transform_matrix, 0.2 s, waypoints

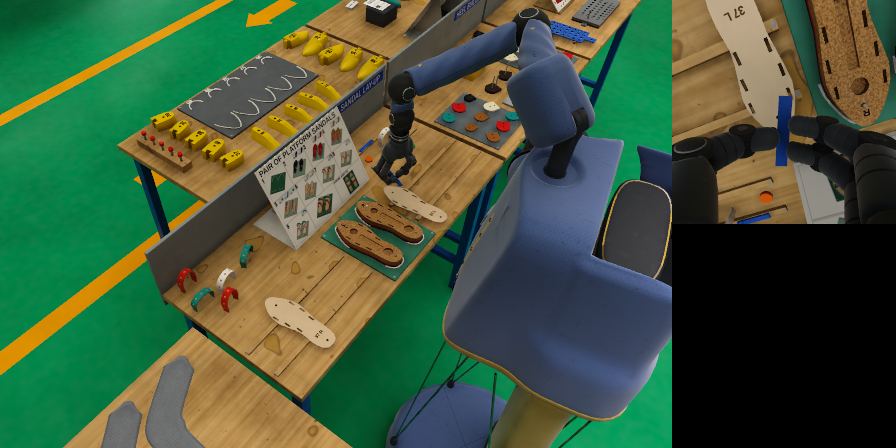R 539 -458 101, 1 0 -100, 56 83 0, 7, tips 0 -16 158, 15 13 160, -15 13 160. Base. Camera 52 930 1484, 30 -59 -74, -89 -46 0
matrix: -0.826 0.564 0.009 0.539 0.564 0.826 -0.002 -0.458 -0.009 0.004 -1.000 0.101; gripper: 0.007; thumb: 0.000 -0.016 0.158; index: 0.015 0.013 0.160; middle: -0.015 0.013 0.160
base: 0.000 0.000 0.000

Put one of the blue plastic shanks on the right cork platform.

matrix: -0.905 0.426 0.003 0.519 0.426 0.905 0.008 -0.409 0.000 0.009 -1.000 0.100; gripper: 0.000; thumb: 0.000 -0.011 0.156; index: 0.015 0.009 0.159; middle: -0.015 0.010 0.158
